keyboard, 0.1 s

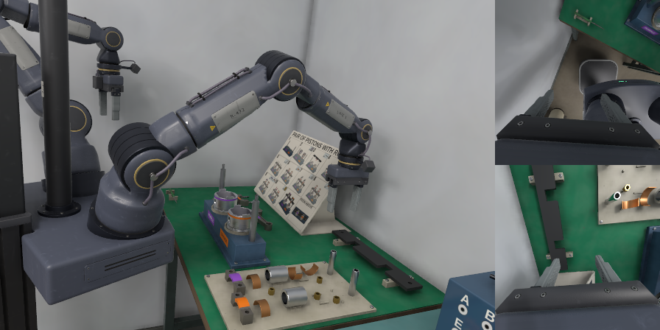R 307 353 972, 0 100 -2, -94 0 -35, 68. L -418 179 1142, 1 100 0, 65 -1 -76, 91. Base. Camera 484, 3 25 97, 100 -10 0

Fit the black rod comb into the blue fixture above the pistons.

R> d18 f13 s11
